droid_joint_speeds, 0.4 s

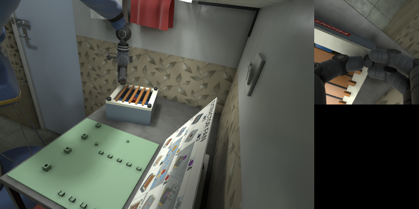R joints -22 132 17 117 -62 29 78, 619 -487 115, -2 -1 -100, 48 87 -2, 5, tips 0 -15 158, 15 13 160, -15 12 160. Torso joints 532. Base. Camera 143 -1279 521, 60 62 -50, 76 -65 11

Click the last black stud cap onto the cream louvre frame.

[-0.04, -0.01, 0.00, 0.01, 0.02, -0.03, 0.01, 1.00, 0.000, 0.000, 0.000, 0.000, 0.000, 0.000, 0.000, 0.000, 0.000, 0.000, 0.000, 0.000, 0.000]
